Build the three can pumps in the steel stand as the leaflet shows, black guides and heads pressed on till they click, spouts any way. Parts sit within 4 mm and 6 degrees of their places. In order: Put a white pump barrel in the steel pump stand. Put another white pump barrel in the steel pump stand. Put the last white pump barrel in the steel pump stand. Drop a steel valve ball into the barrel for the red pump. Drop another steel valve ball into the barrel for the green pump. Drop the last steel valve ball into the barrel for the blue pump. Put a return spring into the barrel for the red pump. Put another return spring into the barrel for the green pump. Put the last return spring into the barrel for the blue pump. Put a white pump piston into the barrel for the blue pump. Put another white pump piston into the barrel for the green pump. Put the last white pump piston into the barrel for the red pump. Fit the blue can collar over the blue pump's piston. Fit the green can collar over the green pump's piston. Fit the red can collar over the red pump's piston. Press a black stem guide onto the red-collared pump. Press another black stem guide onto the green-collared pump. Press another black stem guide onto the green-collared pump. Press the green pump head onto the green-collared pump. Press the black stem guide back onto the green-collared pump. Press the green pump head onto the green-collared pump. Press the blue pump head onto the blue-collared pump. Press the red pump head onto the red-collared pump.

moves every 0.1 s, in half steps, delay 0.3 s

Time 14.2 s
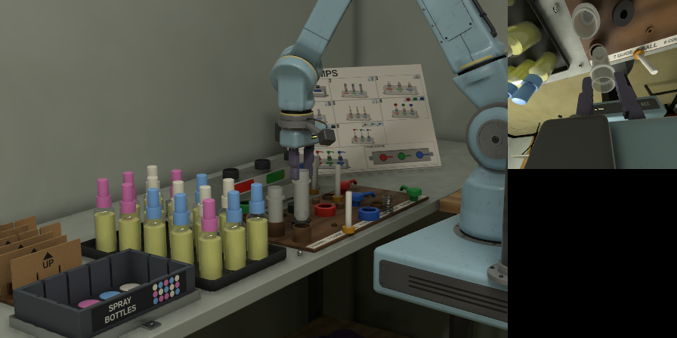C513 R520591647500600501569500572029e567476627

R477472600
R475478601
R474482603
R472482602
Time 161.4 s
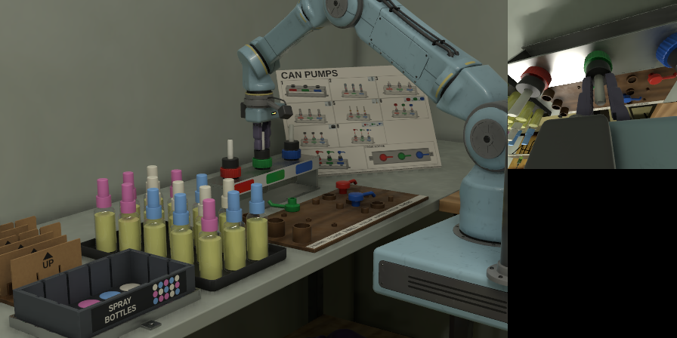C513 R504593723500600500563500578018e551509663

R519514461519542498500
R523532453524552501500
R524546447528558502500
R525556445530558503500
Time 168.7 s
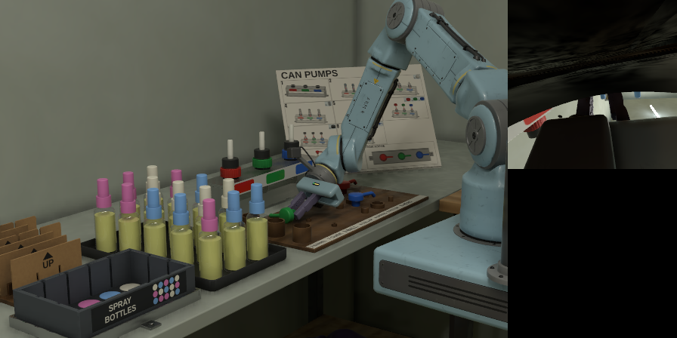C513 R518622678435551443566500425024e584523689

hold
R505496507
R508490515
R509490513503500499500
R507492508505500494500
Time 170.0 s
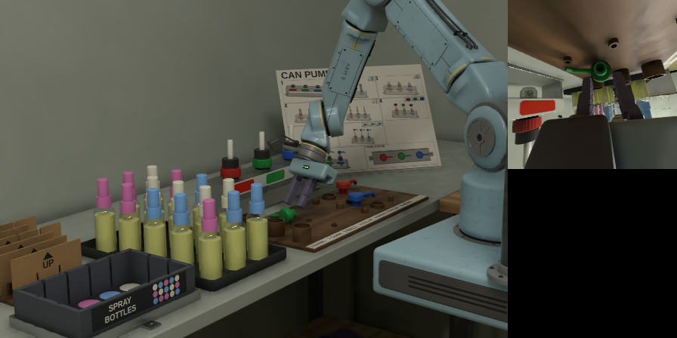C513 R518616680466589470564498424028e565500666

R494496495535502459500e421496403
R496504498535502459500e420510405
R500508500534502463500e426522415
R500506500522502477500e455516447
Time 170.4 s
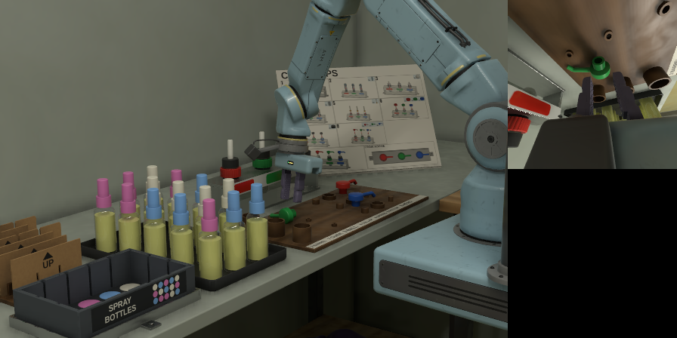C513 R517614679496600496563499422028e548495645

hold
hold
hold
hold
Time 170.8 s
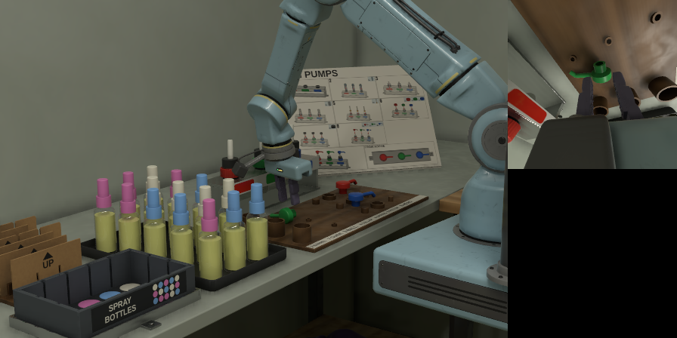C513 R517615679513598512562501422028e538498634

R502504501
R504518502
R507534504501498498500
R507538504
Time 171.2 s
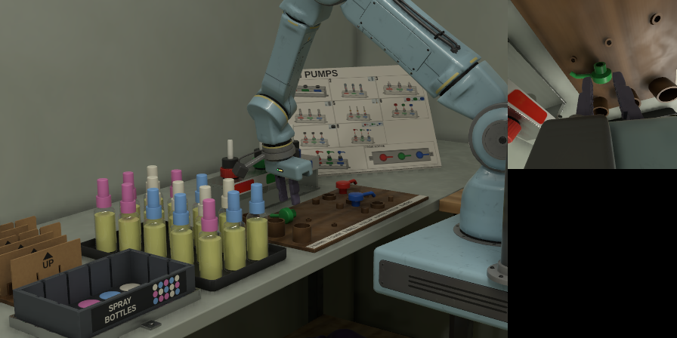C513 R517615679514598512562501422028e538498634

R506532501
R504520500
hold
hold
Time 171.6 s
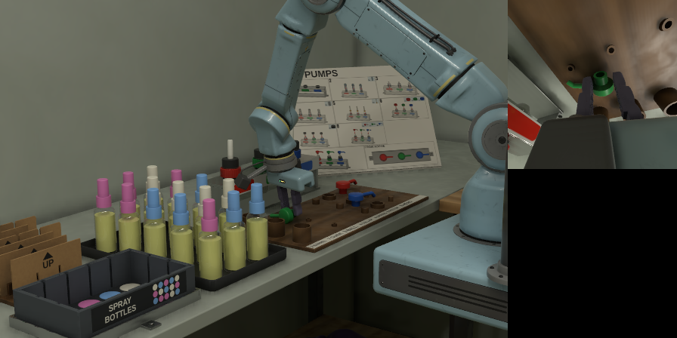C513 R518623679514598512563501422028e535503636

R500500500500500500482
R501500498
hold
hold
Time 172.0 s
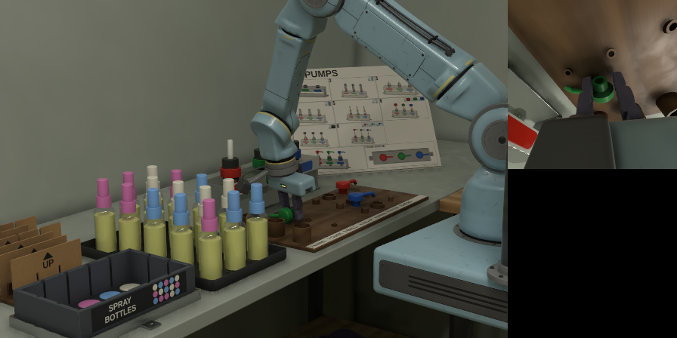C513 R518623679514598512563500422027e535504637

hold
hold
hold
hold
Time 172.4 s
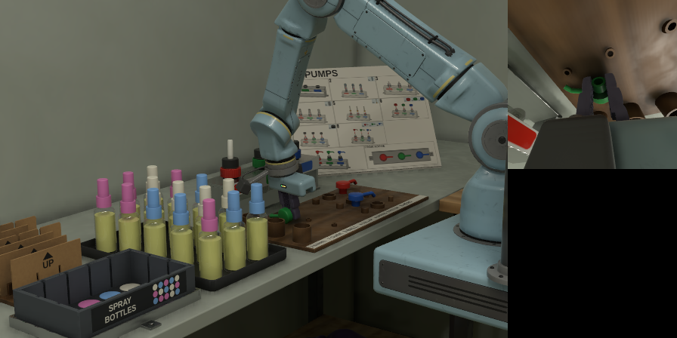C513 R518623679514598512563500422017e535503636

R500484500
R498466504498496504500
R494458513494486517500
R490458524492476530500
R487458531488472534500e591464574
R485460531482472536500e592476576
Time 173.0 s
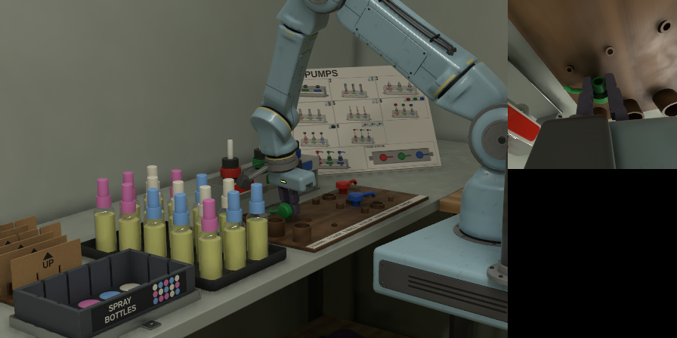C513 R518618679511599511565501424017e540498638

R486462533480474537500e591490578
R485460535475476537500e588502579
R482456540471478537500e578514576
R482454547464484536500e570530579
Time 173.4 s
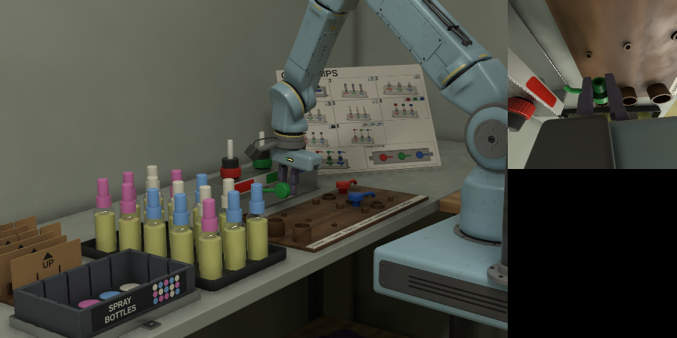C513 R515610686484599501577513438017e560493654

R481450548457490537500e565544581
R481448553453498537500e558554577
R482450556452506534500e550562571
R482452556450518533500
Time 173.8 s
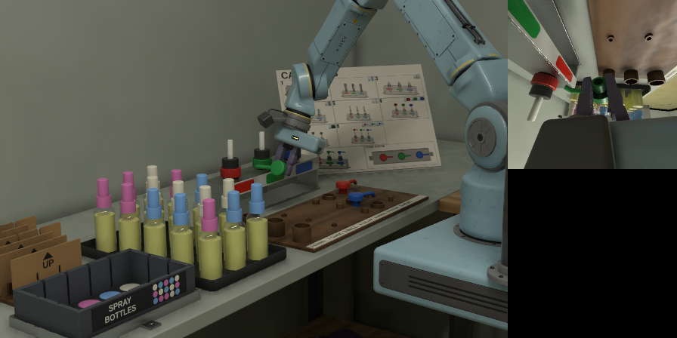C513 R512600695460588476580521444017e576498670

R482456556451528532500
R481462557452536534500
R481470557453542537500
R483478558455548538500
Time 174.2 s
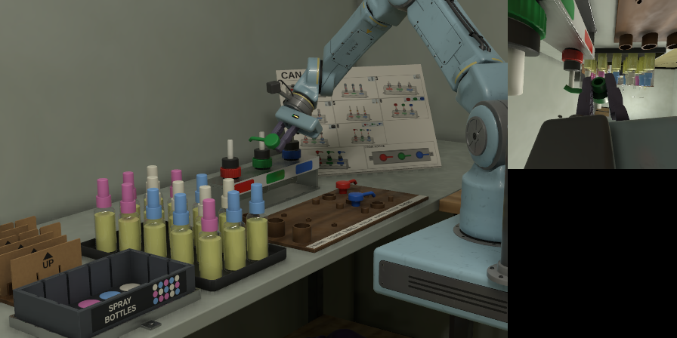C513 R508588707436561454569520430017e586511683

R484488555459548538500
R489502546467544535500
R492514534476538531500
R497512516486524520500
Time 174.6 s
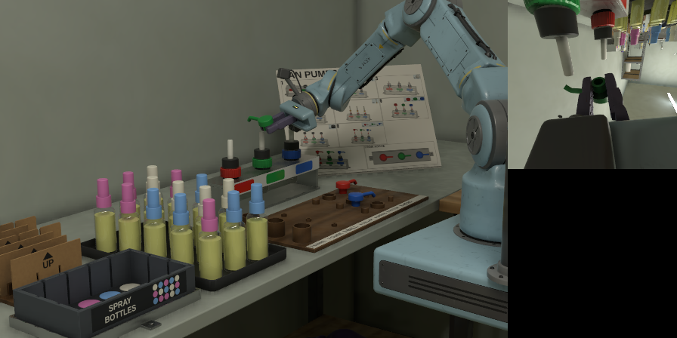C513 R504582720410525465538508408017e596522691

R498508504
hold
hold
R500500500
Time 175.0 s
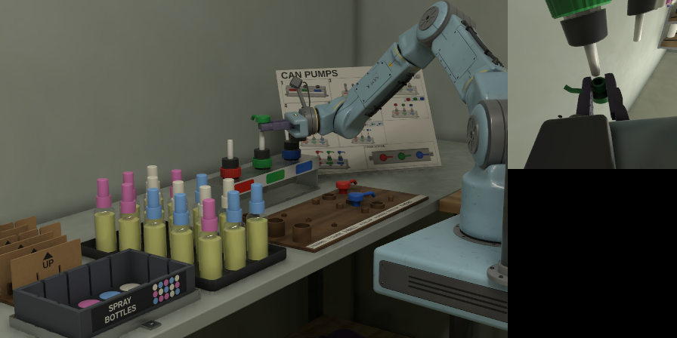C513 R503583726401503485515500401017e602529694

R500500500
hold
R497504501
R497506501
R497508501
R500508500
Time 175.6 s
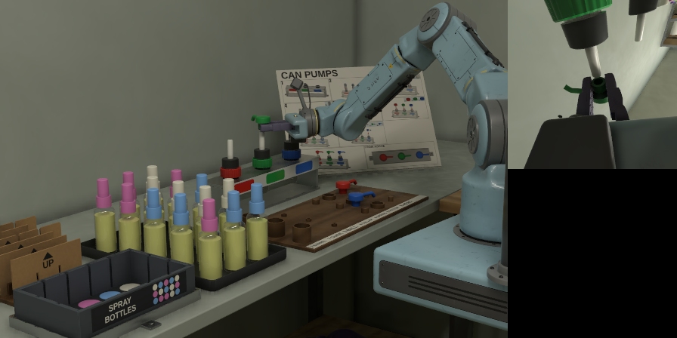C513 R503583726401503484516499401017e601529694

R500508500
R500508500
R500508500
R500508500
